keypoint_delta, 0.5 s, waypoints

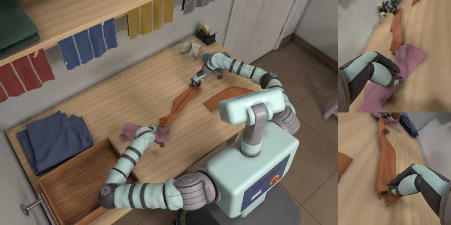R 172 1229 1010, 0 100 1, -97 1 -25, 0, tips 12 33 105, 18 42 105, 4 42 105. L -62 1237 690, 1 100 2, -14 2 -99, 10, tips 13 -28 105, 18 -50 106, 3 -51 105. Base. Camera 2052, 1 83 56, 100 -2 0

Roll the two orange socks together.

R501503501537500509462500489t501481499i499523500m500522500 L500502500498500495500500504i500500499m500498500 B500500500
